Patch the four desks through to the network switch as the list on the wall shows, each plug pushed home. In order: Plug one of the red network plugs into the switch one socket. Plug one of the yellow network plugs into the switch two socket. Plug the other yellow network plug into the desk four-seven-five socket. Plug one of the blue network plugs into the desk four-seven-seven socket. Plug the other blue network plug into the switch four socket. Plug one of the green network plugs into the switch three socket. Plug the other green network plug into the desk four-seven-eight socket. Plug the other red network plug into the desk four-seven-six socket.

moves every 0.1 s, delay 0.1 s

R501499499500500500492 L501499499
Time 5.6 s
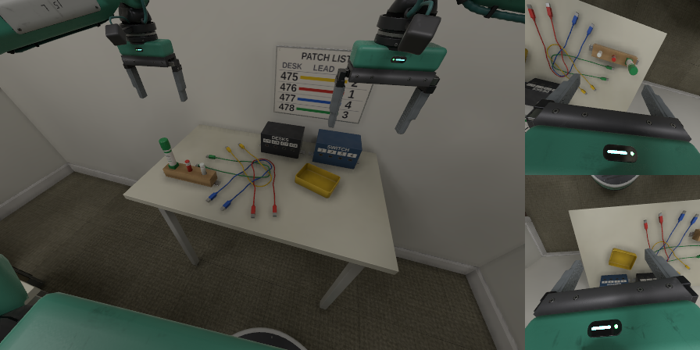C544 R549548331500600500402500518110e626507281 L433555379500600500402500517110e377518307

R499502499500503500500
R497506500501507500472
R494512502502515500500
R490519504503523499472
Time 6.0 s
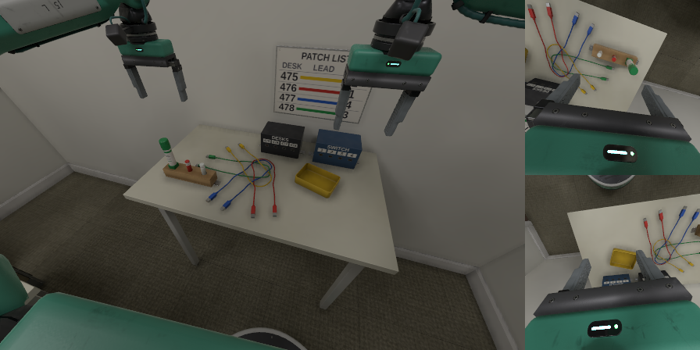C544 R548550332500600501403500526078e626507281 L433555379500600500402500517110e377518307

R487524505503528498500e488494507
R486526505503532498480e485492508
R486526505503532498500e483493509
R487527505503532498495 L500499498
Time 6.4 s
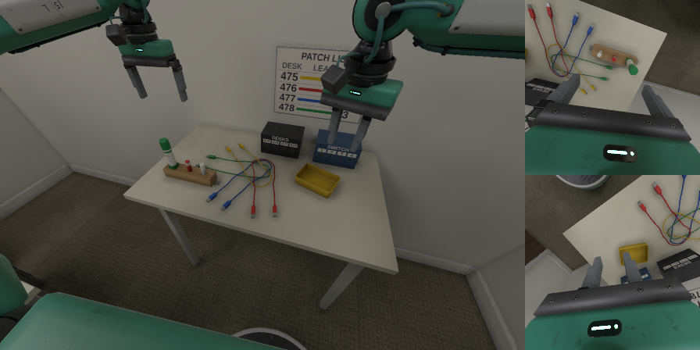C544 R543561334504600504424501565037e621505284 L433555379500600500402500517110e378518307

R487527506503533497500
R487527506502533497500
R487527505502532497500e474496515
R487527505501532497500e471496515
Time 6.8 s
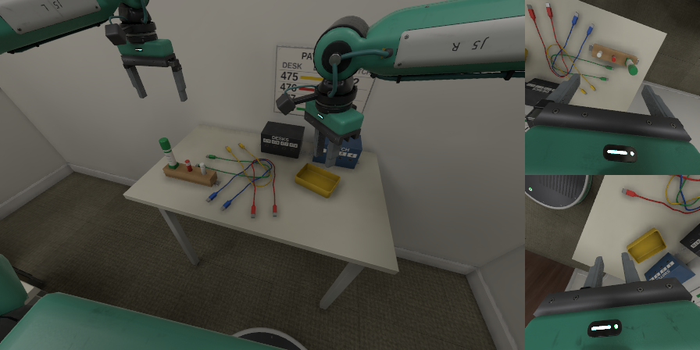C544 R536573338511599504465501594032e612503289 L433555379500600500402500517110e378518307

R487526505501532497500
R487526506501532496500
R487527505500532496500
R486527505499533497500
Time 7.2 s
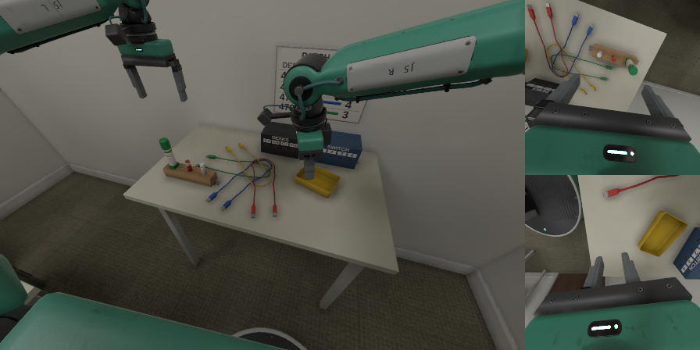C544 R530585340518598497514500599032e599502296 L433555379500600500402500517110e378518307

R486526505499532497500
R486527504498532496500e471511516
R486527504498532497500e473512515
R486527505498533497500
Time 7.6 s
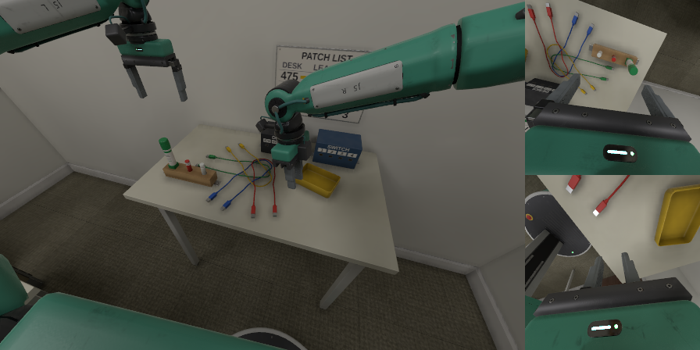C544 R524598343519597485559500580032e586506303 L433555379500600500402500517110e378517306

R486526505498533498500
R486527505497532498500
R487526505497531498500
R487525505497531499500
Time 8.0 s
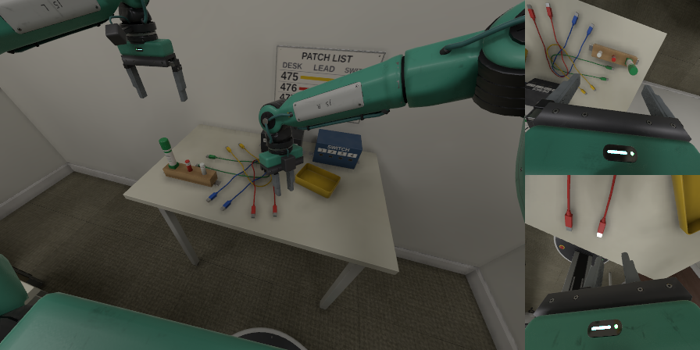C544 R517610346512596473591500542032e578513309 L433555379500600500402500517110e378518306

R489522504497527499500
R490518503498522500500e500523510
R493513502499516500500e504521508
R497507501499510500500
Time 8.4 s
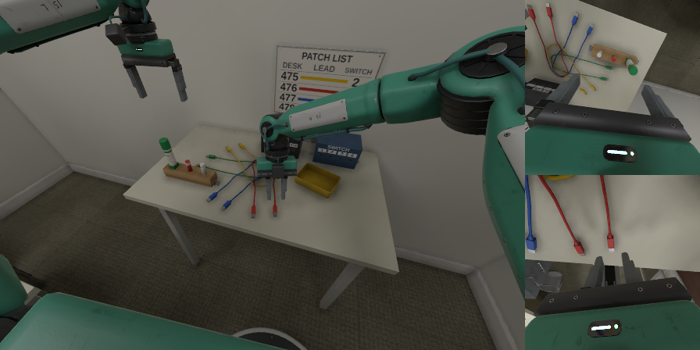C544 R512620347502594467600500505032e575522313 L433555379500600500402500517110e378517306

R498503501500505500500
hold
hold
hold
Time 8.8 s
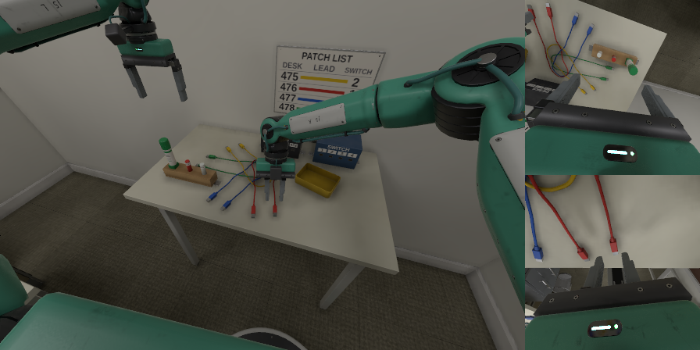C544 R511621348500594466600500498032e575525315 L433555379500600500402500517110e378517306

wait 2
R501499498
R502498498
R502498498
hold
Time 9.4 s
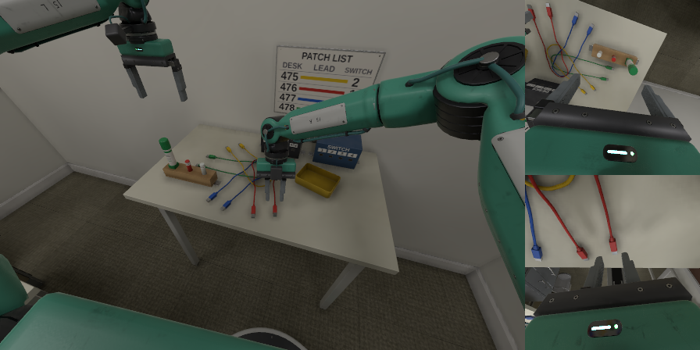C544 R512621348500594466600500498032e576525314 L433555379500600500402500517110e378517306

hold
R501500499500500500497
R501504498
R501509498500501501497
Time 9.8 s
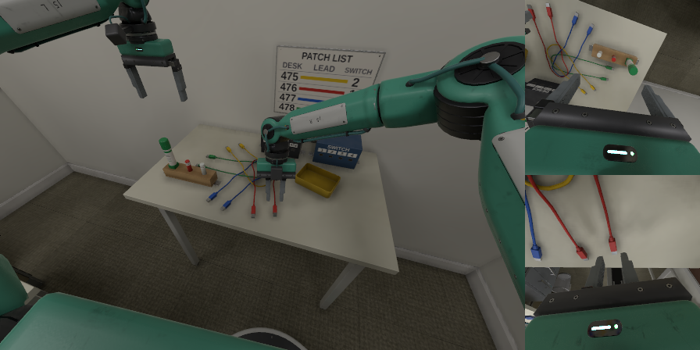C544 R512621348500594466600500498029e576525314 L433555379500600500402500517110e378517306

R502515497
R503519496
R502517497
R501514498
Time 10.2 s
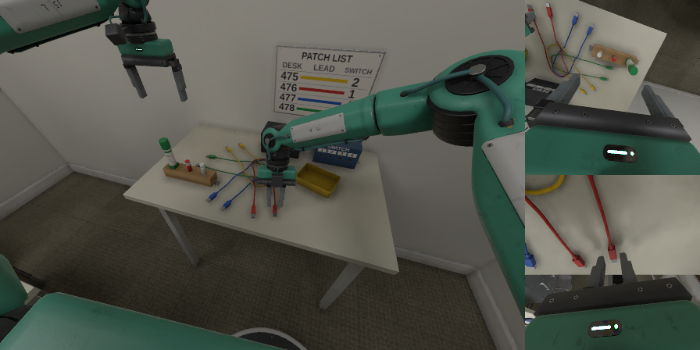C544 R512629347499594466600500497026e576528316 L433555379500600500402500517110e378518306

R500508499
R500504499
R501502499
hold
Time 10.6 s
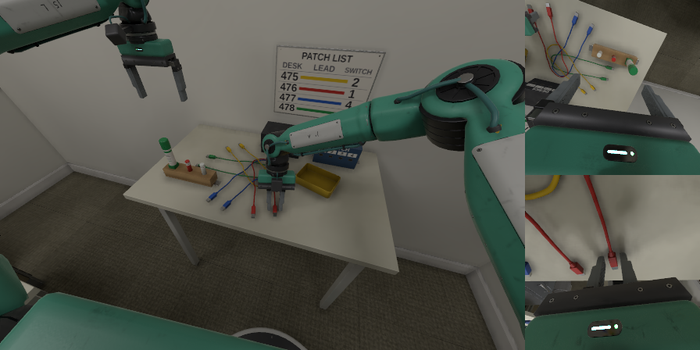C544 R512632347499594466600500497026e576531317 L433555379500600500402500517110e378517306

hold
R500499499500500500474
hold
hold
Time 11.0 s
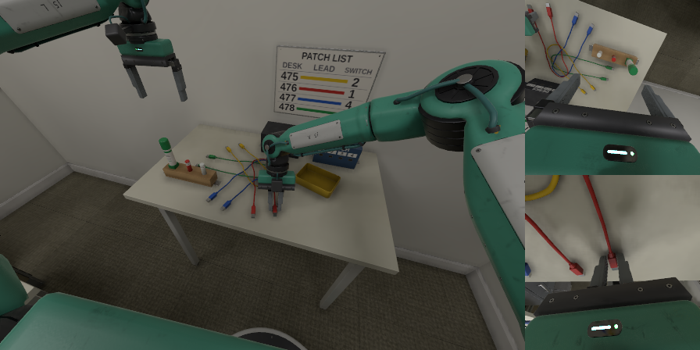C544 R512633347499594466600500497013e576532317 L433555379500600500402500517110e378517306

hold
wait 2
R501493499500499500500
R502487499500497500500
R504479500500493500500
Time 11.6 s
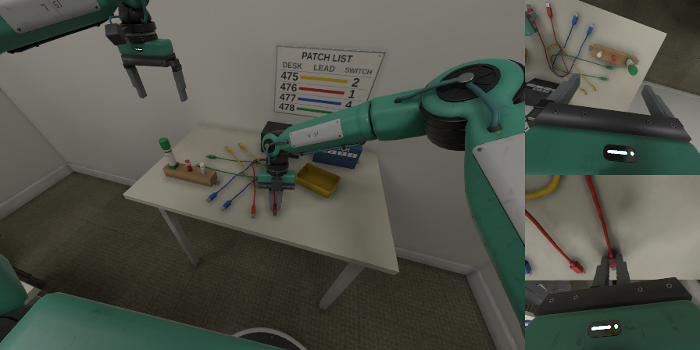C544 R512631347499594466600500498012e576531316 L433555379500600500402500517110e378517306

R507474501500488500500
R510473503500482500500
R513473504500477500500
R516474505500472500500e498489496
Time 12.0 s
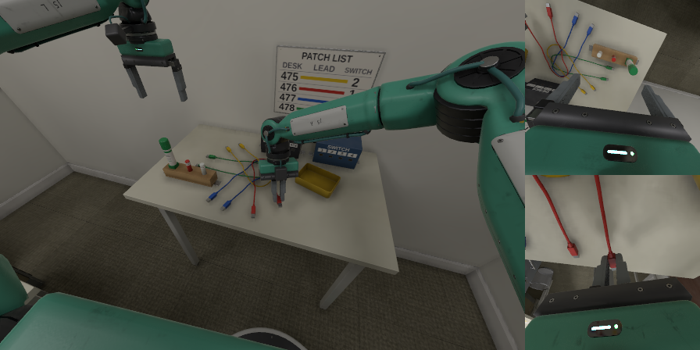C544 R515620348507594466598500521012e577526315 L433555379500600500402500517110e378517306

R517476506500469500500
R518478508501468500500
R519480510501468500500
R520483512500467500500
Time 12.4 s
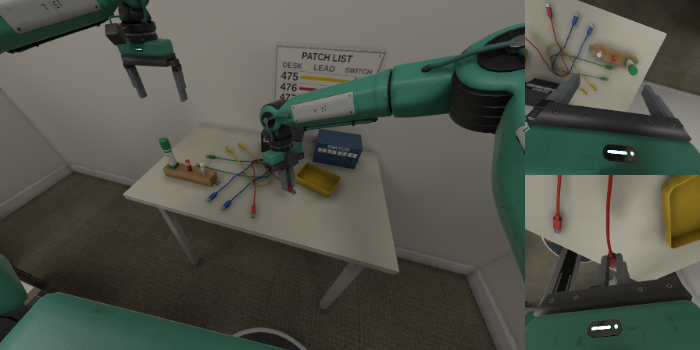C544 R523610352521594474578500563012e578521313 L433554379500600500402500517110e378517306

R520486514500467500500e505495497
R521490516500468500500e507496497
R522492518500468500500e509499498
R522494519500468500500e512500497
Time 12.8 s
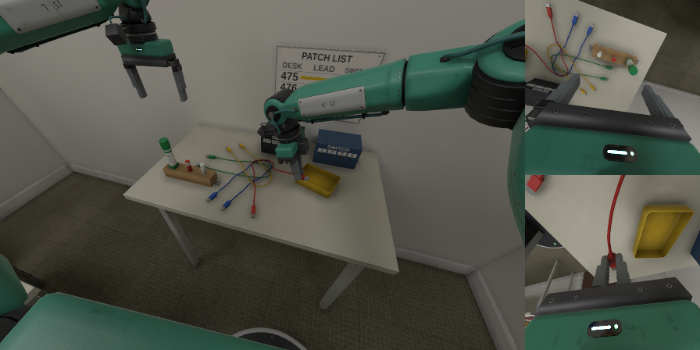C544 R532605359532594487538500592012e581518311 L433555379500600500402500517110e378518306

R522495520501467501500e514500497
R521495520501467501500
R521494520501468500500
R520496520500467500500
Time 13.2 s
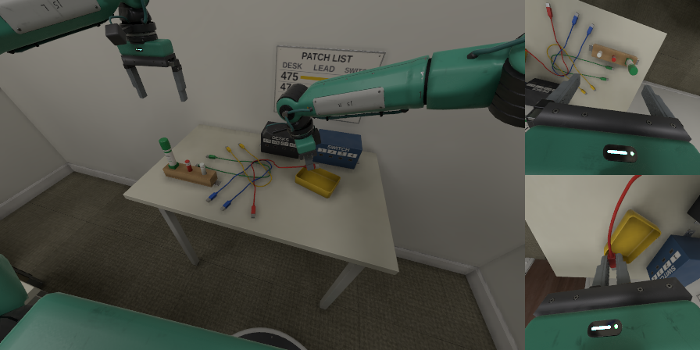C544 R541603368534594504489500599012e587518309 L433555379500600500402500517110e378518306

R519499520500467500500
R518503520501468500500
R517506521501468500500e519509497
R515510521500467500500e518513498
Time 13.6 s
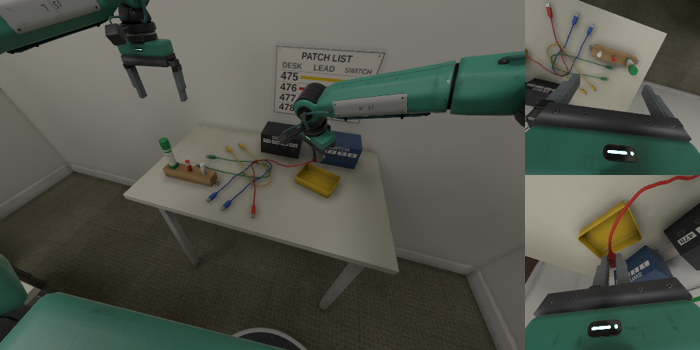C544 R549603378528594520443500582012e597520307 L433555379500600500402500517110e378518306

R513514520500468501500e518516499
R511516519501470501500e517519500
R510516518501474500500
R509516516501479500500
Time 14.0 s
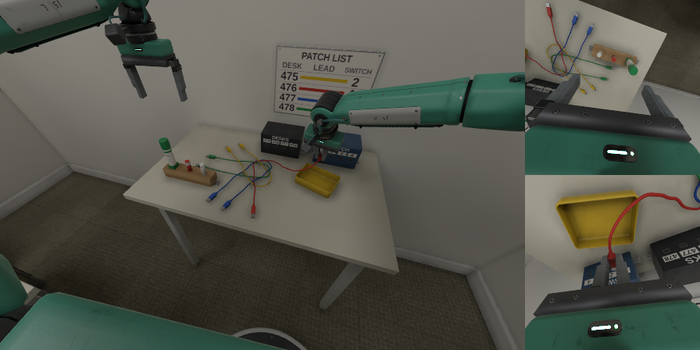C544 R554610387516594530412500547012e605525307 L433555379500600500402500517110e377517306

R507515514500484500500
R505515512500491500500
R504514510501496500500
R503512507
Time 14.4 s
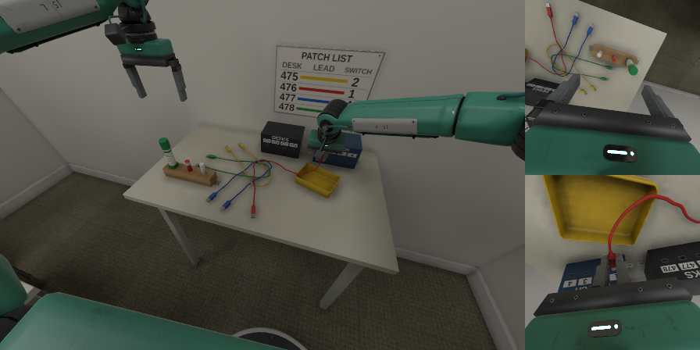C544 R557617394510594533404500528012e608533308 L433554379500600500402500517110e377518306

R502508504
R501505502
R502503501
hold
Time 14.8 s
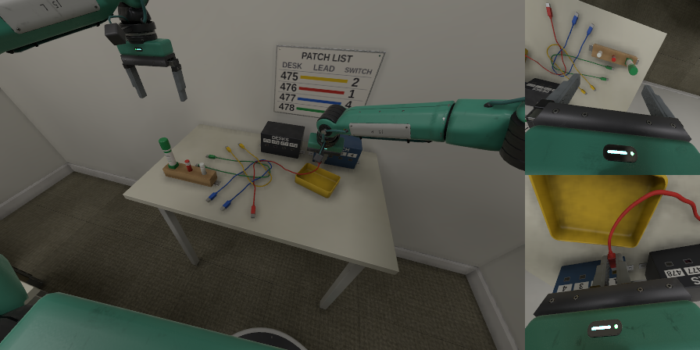C544 R557621396510594533404500528012e607536309 L433554379500600500402500517110e377518306

hold
R500499499
hold
hold
R501499499
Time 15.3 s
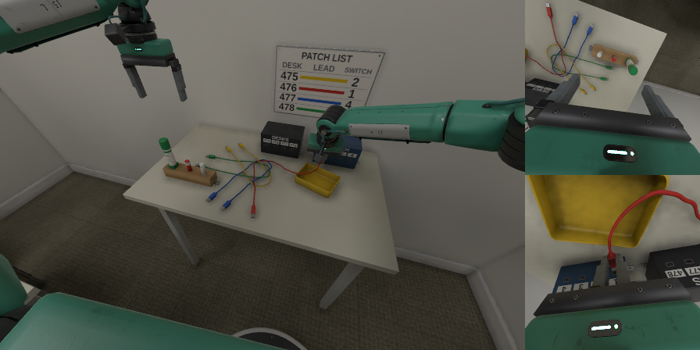C544 R557621396510594533404500528012e607537309 L433554379500600500402500517110e377518306

R502499500499500501500
R503500503498500501500
R504501506497500501500
R504502508
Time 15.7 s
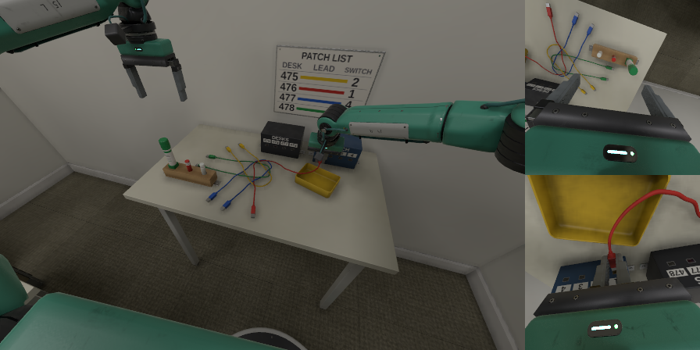C544 R558622398509595531404500528012e606538310 L433554379500600500402500517110e377518306

R504501510499500500500
R504499510
R504499510501500499500
R504500511503501499500
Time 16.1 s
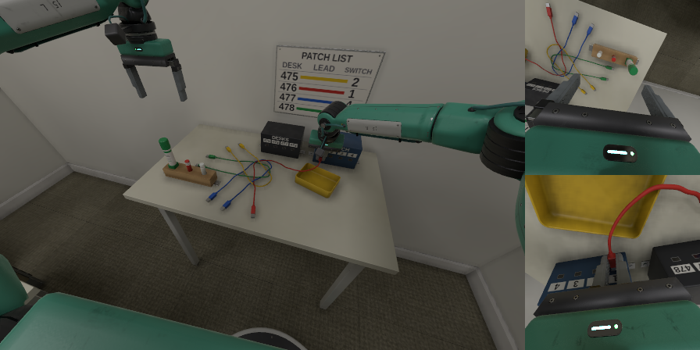C544 R559622402509595529404501528012e604541311 L433554379500600500402500517110e377518306

R505500512504500499500
R505500513504500500500
R505500512504500500500
hold
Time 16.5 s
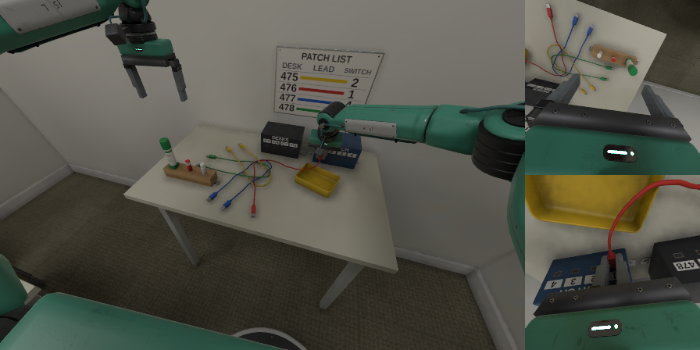C544 R560623405510595531404501528012e602543314 L433554379500600500402500517110e378518307

hold
R503499506502500500500
R502498503501500500500
R501498500500500501500
R500497498500500501500
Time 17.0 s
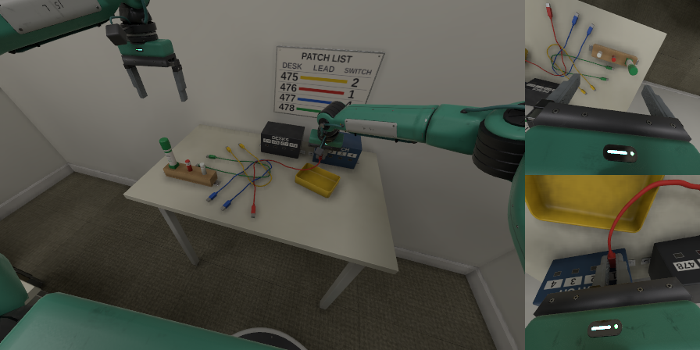C544 R560623405510595530404501528012e602542313 L433555379500600500402500517110e378518307

hold
R500497498
hold
hold
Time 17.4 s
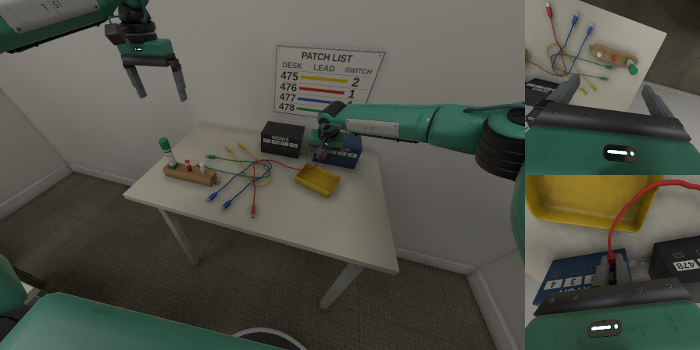C544 R560623404509595530404501528012e603542312 L433554379500600500402500517110e377517306

R500497498500500501514 L503502501501499500491
R500497498500500501495 L506507505501497500467
R500493496 L511513511502495500500
R501490494499500500495 L515519516503493500472
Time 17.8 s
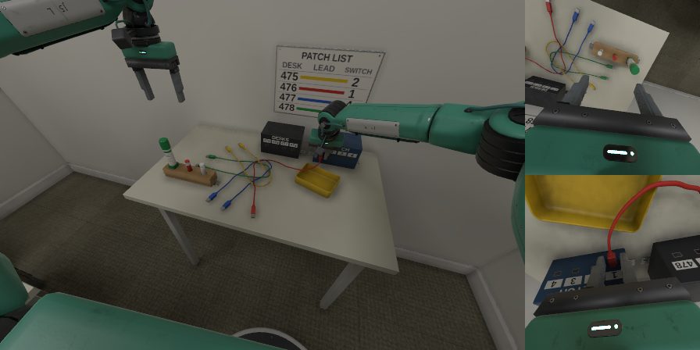C544 R560622404509595530404500528016e603542312 L435557381500600501401500514077e378518307

R502482490 L517524519503491500500
R504473483499500500510e510482491 L518525520503490499481
R511473477498499501500e516480487 L519526522504490499500
R517475472497499501506e523483483 L520529524504490500495
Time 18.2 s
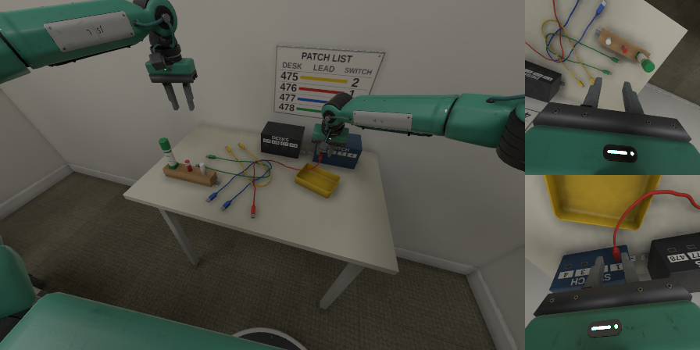C544 R561614399509595529404501528031e606537310 L442568390500600505400500501037e383520313

R524476468496499501500e529486478 L522532526504489501500
R528476465495499502504e531487475 L523532527504489500500
R530478463495498502500 L524533528504488500500
R531481462495498501503 L524534528505488501500e534511523
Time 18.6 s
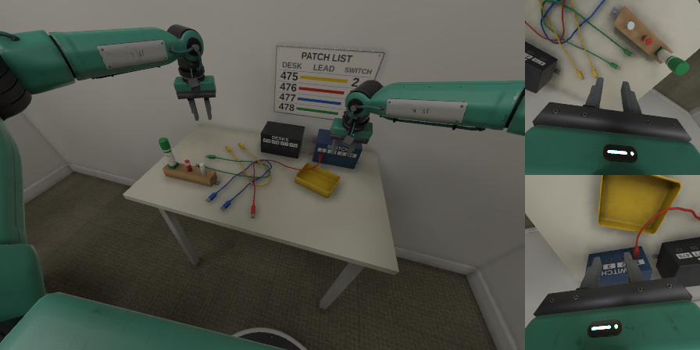C544 R572603385506597524403500526041e619528299 L451583402498599510401500484032e393523322

R532484461496498501500 L523534528505488501500e536512522
R532486460496499501503 L523534528505487501500
R532489459495499501500 L522533527505488501500
R533490459495498501503 L522532527504489501500
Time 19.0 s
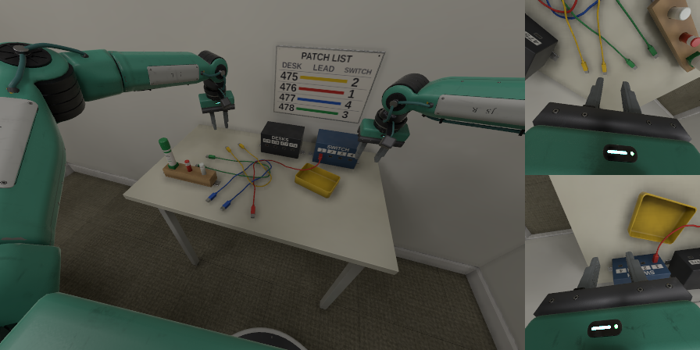C544 R585597368504598518403500524047e634525285 L461598415494599516406499465032e407529331

R533491459495498501500e526502465 L520530525504489501500
R533491460495499501503e523502465 L519528523504490501500
R532490459495499500500e522505464 L517526522504491501500
R532491459495499500503e521508463 L515523520503491501500
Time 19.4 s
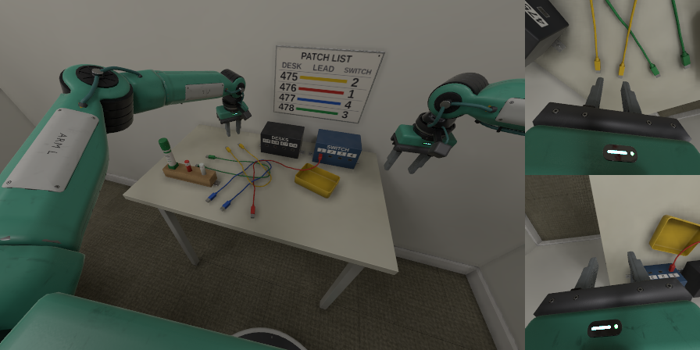C544 R600593351502599511402499521053e646526268 L469612427489598519413500451032e423538339

R533490459496498501500e519509462 L512519516502492501500
R532490460496498501500 L510515512502494501500
R530491461495499500500 L506509508502497501500
R529491464495499500504 L502505504502498501500
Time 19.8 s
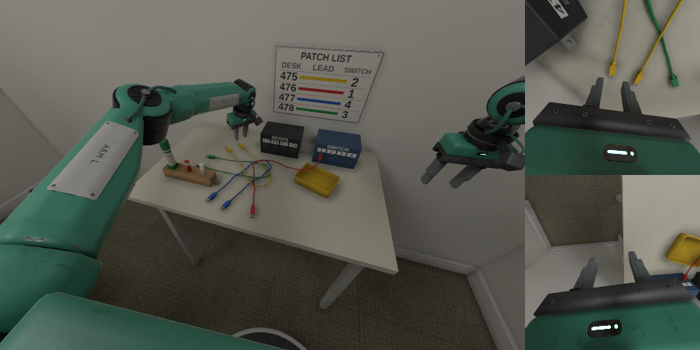C544 R614589334500600506402499519056e656530250 L475620434485597520419500442032e438548342

R524492469496499500500 L500502501
R519494475497499500500
R513496483
R507497490498500500500
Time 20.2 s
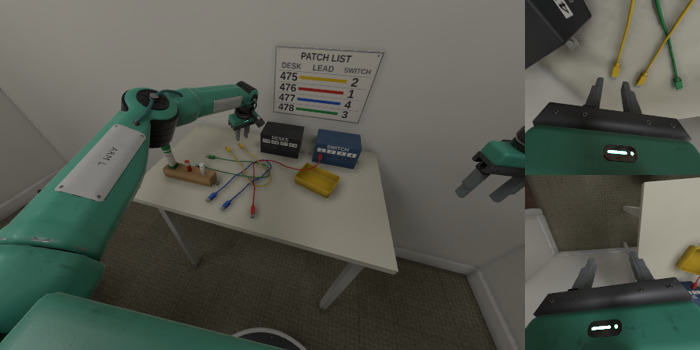C544 R624586322500600501402499517060e661536236 L475621435484596521419500441032e441550343

R503498495
hold
hold
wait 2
R498498499
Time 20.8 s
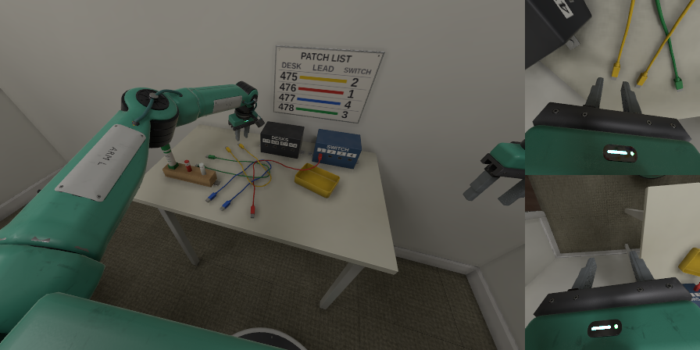C544 R626586320500600499402500517060e662538234 L475621435484596521419500441032e441550342

R497498500 L498498498
hold
R498499499
hold
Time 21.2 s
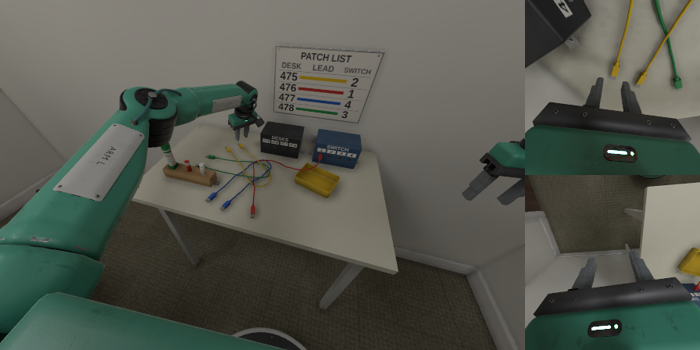C544 R625586320500600499402500517060e661537234 L475621435484596521419500441032e440549342

hold
L498504498500500500497
L498509498500500500495
L497516497
L498519497500501500500
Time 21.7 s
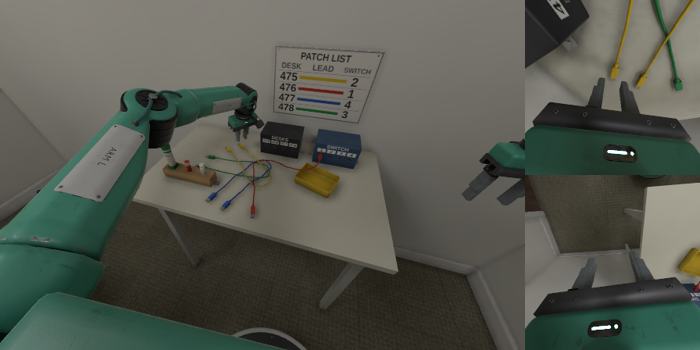C544 R625586320500600499402500517060e661537234 L475623435484596521419500441027e440550343

L498518497
L499514498
L499509499
L499504499
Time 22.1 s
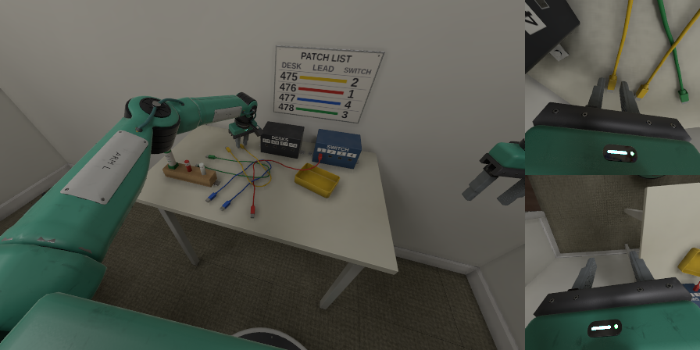C544 R625586320500600499402500517060e661537234 L475631434484596521419500442027e440554343

L499502498
hold
hold
L499499499500500499473
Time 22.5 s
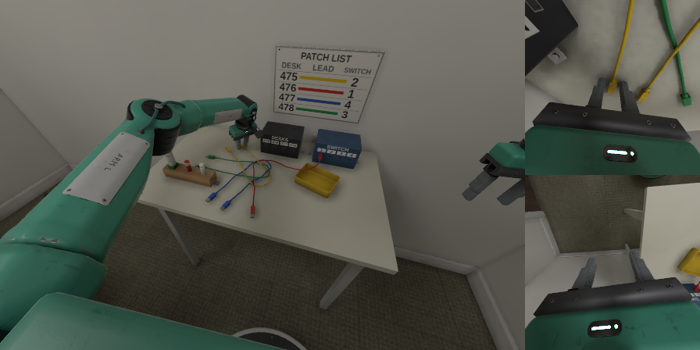C544 R625586320500600499402500517060e661537234 L475633434484596521419500442027e440555343

hold
hold
hold
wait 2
L499493498
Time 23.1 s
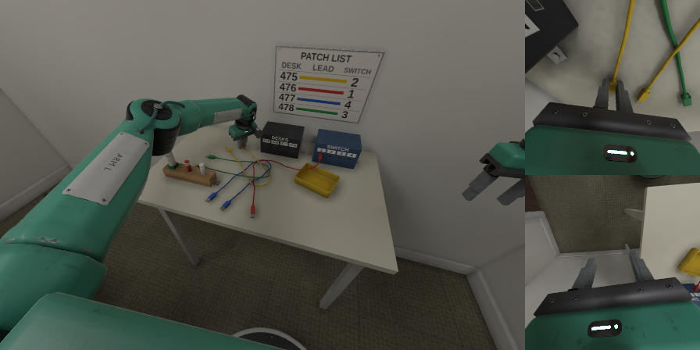C544 R625586320500600499402500517060e661537234 L475633434485597521419500442012e440555343

L499486497500501500500
L502477493501502500500
L505469489501504500500
L510465482500506500500
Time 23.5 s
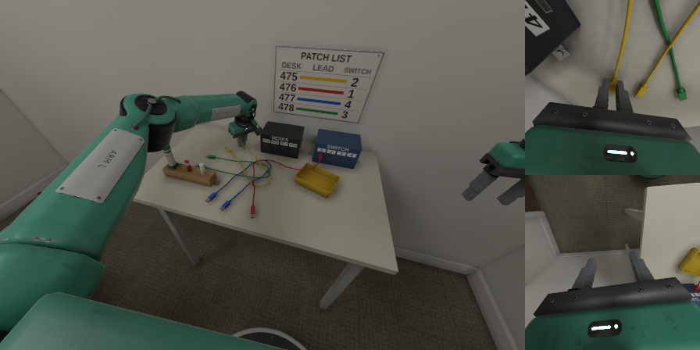C544 R625586320500600499402500517060e661537234 L475628433485596522418500443012e437551342

L514465476500508500500
L518466471500510501500e490469493
L520467468500511501500
L526471467501511500500
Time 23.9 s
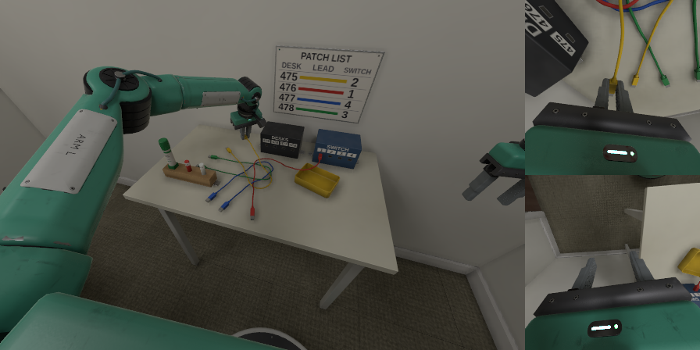C544 R625586320500600499402500517060e662537234 L482613424487596525412500453012e431538340

L529477469501511500500
L534483470500511500500
L539487470500511500500
L542491471501511500500
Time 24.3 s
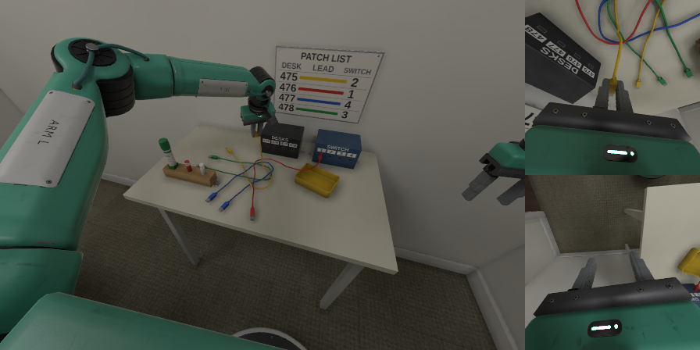C544 R625586320500600499402500517060e662537234 L495602410491596528405500469012e430528337

L544492472501511500500e524493499
L545494474501512500500e527494499
L545495476501512500500e527498499
L546498479501511499500e531503500
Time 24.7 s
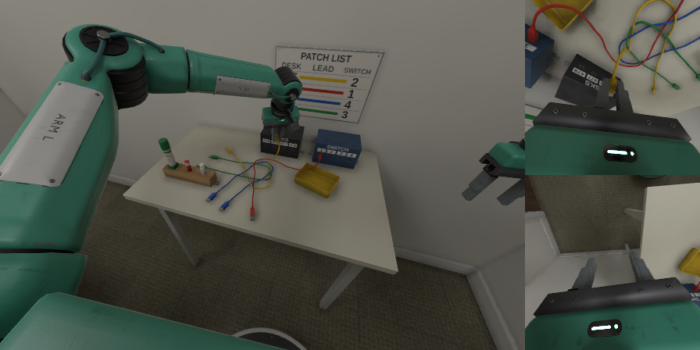C544 R625586320500600499402500517060e661537234 L515599399496595530401500486012e439524336

Re499496502 L548500482500511499500e535506500
L549501484501511499500
L548503486501511499500
L545507489501511500500
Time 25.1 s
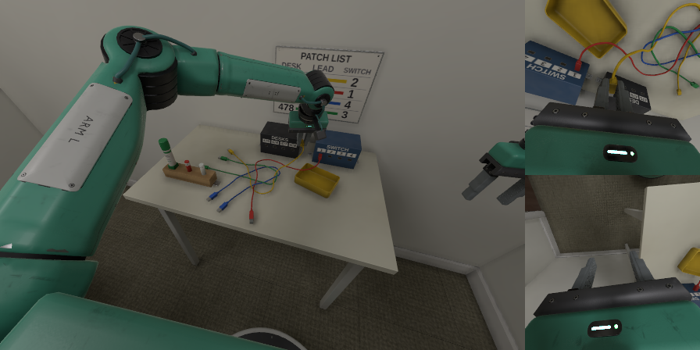C544 R625586320500600499402500517060e661537234 L537599391502595532400500504012e453525336

L541511491501511500500
L536517494501510499500
L528521499501508499500
L520523503501506499500
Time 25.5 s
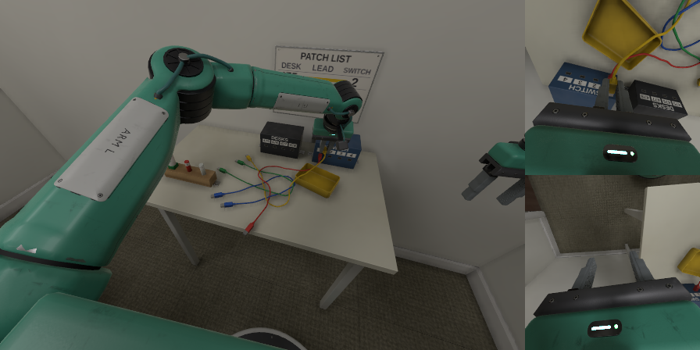C544 R625586320500600499402500517060e661537235 L556605388506595532402500520012e467532336

L513522506501505499500
L508520507
L504516508
L502512506
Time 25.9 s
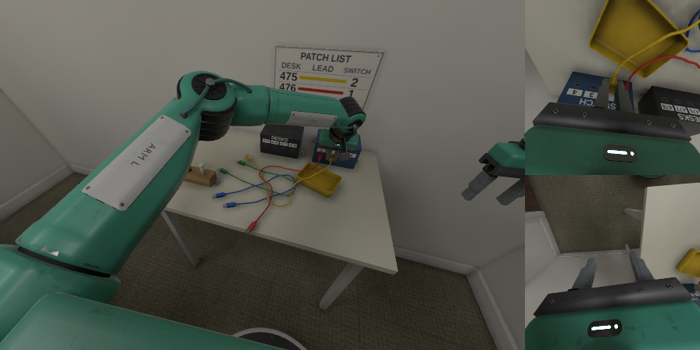C544 R625586320500600499402500517060e661537234 L563615390510594532404501527012e474541336

L501510505
L500506504
L499502502
L499500500
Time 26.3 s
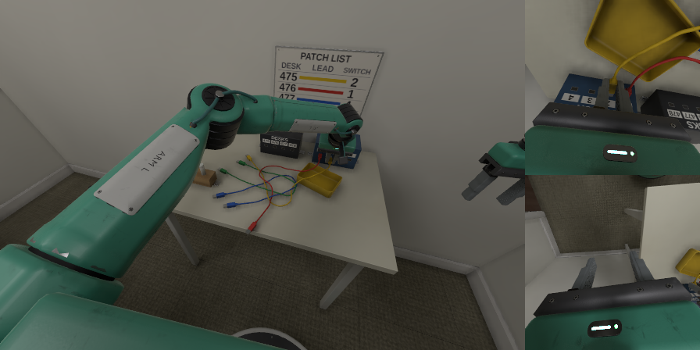C544 R625586320500600499402500517060e661537234 L564620393510594532404501527012e477545335

hold
hold
L500501500500501500500
L500504502500501501500
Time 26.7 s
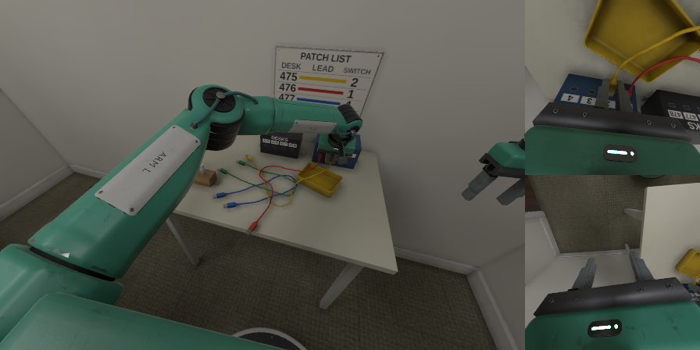C544 R625586320500600499402500517060e661537234 L564620393510594532404501527012e477546335

L501506505
L502506507499500501500
L502504508
L502502509
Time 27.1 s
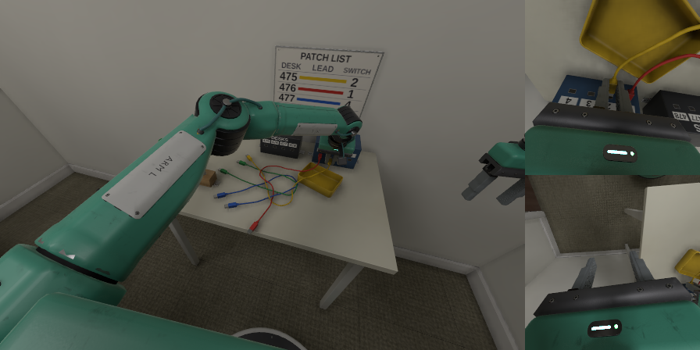C544 R625586320500600499402500517060e661537234 L565623396508595531404499528012e480549335

L502500509501501500500
L501499509502500500500
L502500509503500499500
R499499500 L503500511503500499500
